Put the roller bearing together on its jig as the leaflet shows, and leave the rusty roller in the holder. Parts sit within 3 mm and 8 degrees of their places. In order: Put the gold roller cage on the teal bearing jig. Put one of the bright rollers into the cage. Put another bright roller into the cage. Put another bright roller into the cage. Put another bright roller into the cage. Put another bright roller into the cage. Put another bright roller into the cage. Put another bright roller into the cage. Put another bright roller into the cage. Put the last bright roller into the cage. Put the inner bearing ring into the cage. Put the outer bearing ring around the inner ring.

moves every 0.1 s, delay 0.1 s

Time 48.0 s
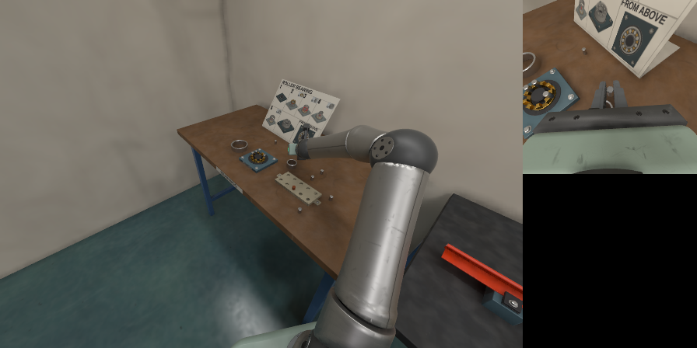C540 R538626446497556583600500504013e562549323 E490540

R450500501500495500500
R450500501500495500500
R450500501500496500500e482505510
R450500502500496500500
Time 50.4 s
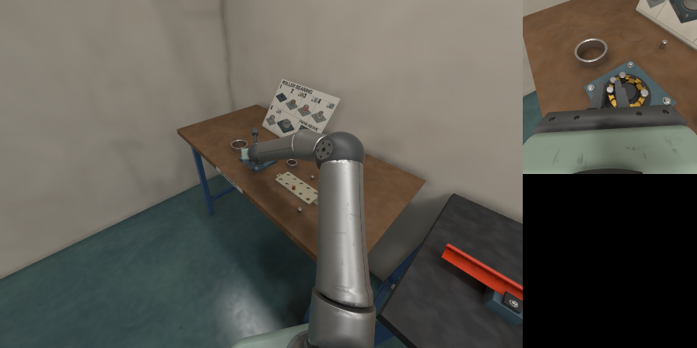C540 R489633449484556581598500519018e544558335 E490540

R508484496e502488490
R514487491
R527493483500501500500
R537499476
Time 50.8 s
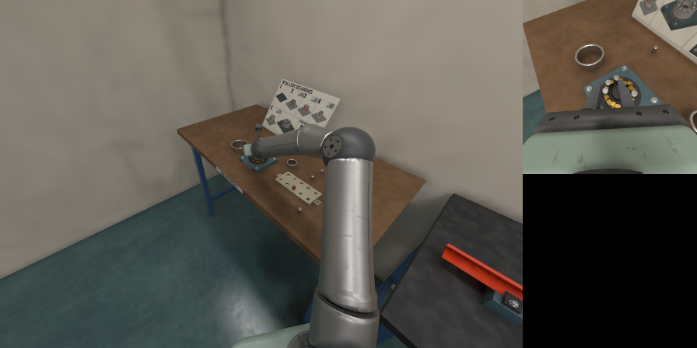C540 R494627446484556581598500519029e545553332 E490540

R542502473499502500500
R543502473
R543502473499502500500
R544502473e532491475
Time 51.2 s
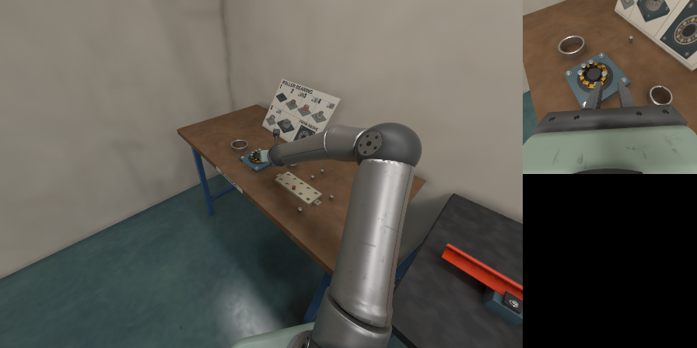C540 R513627434487556581599500516029e557546322 E490540

R543502472499501500500e532492474
R545502472499502500500e529493473
R543502473499502500500
R543502473
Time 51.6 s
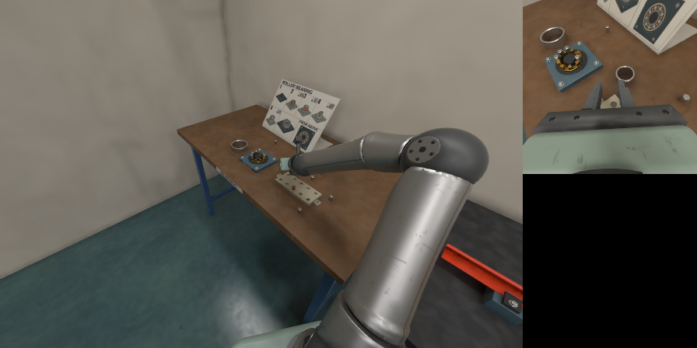C540 R533628422489557581599500513029e571543310 E490540

R544502473499502500500
R543502473
R536503477499501500500e525503472
R530504483e523506479
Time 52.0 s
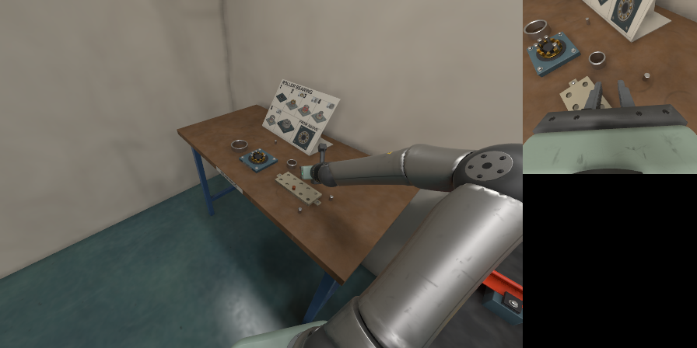C540 R553629409491558581599501511029e585542293 E490540

R517507493500501500500e516508491
R507509500e510509502
R501508503e507507504
R501504502e505505503
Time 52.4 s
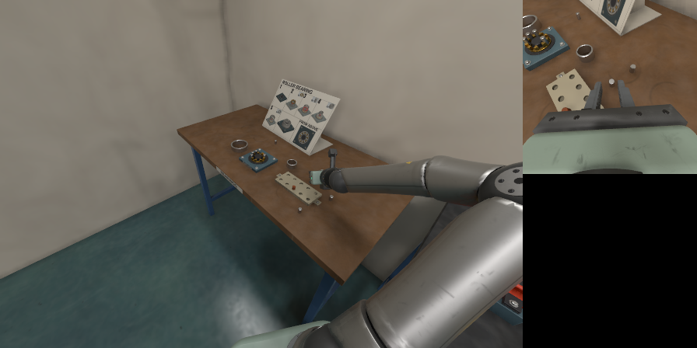C540 R558632407492558581600501510029e590544291 E490540

Re503503501
R500500500
hold
hold
R500502506
